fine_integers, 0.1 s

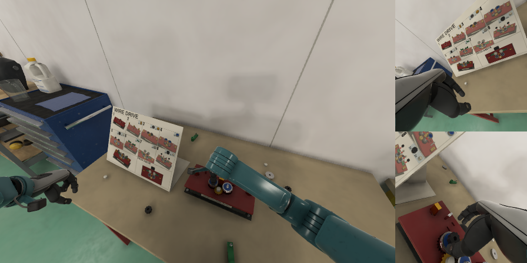R 473 -114 110, -1 -1 -100, 97 -26 0, 60, tips 15 9 124, 24 84 125, 7 84 126. L 407 371 163, 0 0 -100, -100 0 0, 9, tips 15 -30 124, 15 -64 125, 6 -43 74. Base. Camera 131 -10 601, 79 -9 -61, -11 -99 0
47331,-11410,10996,24904,19127,-132,6039,1514,877,12412,2421,8429,12534,674,8403,12567,40721,37070,16301,-22231,22156,-60,880,1491,-3004,12427,1541,-6430,12506,647,-4337,7407,0,0,0

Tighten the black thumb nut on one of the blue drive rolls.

47532,-11430,10996,24910,19120,-102,6051,1509,960,12411,2418,8452,12534,670,8425,12570,40710,37118,16290,-22231,22156,-63,863,1507,-3034,12441,1532,-6402,12499,642,-4354,7416,0,-1,0
